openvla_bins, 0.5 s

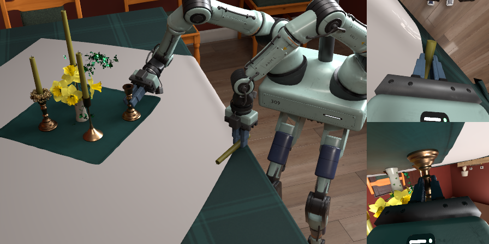R -188 -74 1777, -50 75 -43, 84 29 -46, 18. L 185 63 1642, 4 82 57, 77 35 -54, 18. Camera 1021, -4 -82 -58

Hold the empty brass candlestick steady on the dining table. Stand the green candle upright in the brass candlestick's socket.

128 128 128 128 128 128 0 101 65 98 108 125 193 0
